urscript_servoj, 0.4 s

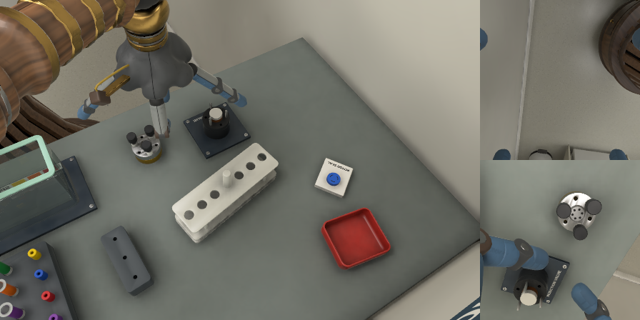R joints 49 105 -98 127 98 -75 -25, 532 -165 111, -1 0 -100, -18 98 0, 42, tips 0 -30 164, 145 0 158, 0 32 165, -145 0 158. L joints -103 -66 103 136 82 -115 144, 468 357 109, 0 0 -100, 0 -100 0, 195, tips 0 110 179, 110 0 179, 0 -110 179, -110 0 179. Torso joints 263. Base. Camera 688 -595 688, -1 50 -86, 100 6 2
servoj([0.8588, 1.8325, -1.7158, 2.2218, 1.7043, -1.3044, -0.4297]) # right
rq_move(200) # right
set_thumb([0.000, -0.030, 0.164]) # right
set_index([0.145, 0.000, 0.158]) # right
set_middle([0.000, 0.032, 0.165]) # right
set_ring([-0.145, 0.000, 0.158]) # right
servoj([-1.7910, -1.1580, 1.8019, 2.3736, 1.4274, -2.0151, 2.5121]) # left
rq_move(0) # left
set_thumb([0.000, 0.110, 0.179]) # left
set_index([0.110, 0.000, 0.179]) # left
set_middle([0.000, -0.110, 0.179]) # left
set_ring([-0.110, 0.000, 0.179]) # left
set_torso([0.263])
set_base([0.000, 0.000, 0.0000])

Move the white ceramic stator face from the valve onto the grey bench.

servoj([0.7654, 1.7884, -1.7170, 2.0716, 1.6924, -1.3406, -1.0230]) # right
rq_move(203) # right
set_thumb([0.000, -0.031, 0.163]) # right
set_index([0.147, 0.000, 0.158]) # right
set_middle([0.000, 0.028, 0.163]) # right
set_ring([-0.146, 0.000, 0.157]) # right
servoj([-1.7899, -1.1574, 1.8017, 2.3743, 1.4275, -2.0150, 2.5118]) # left
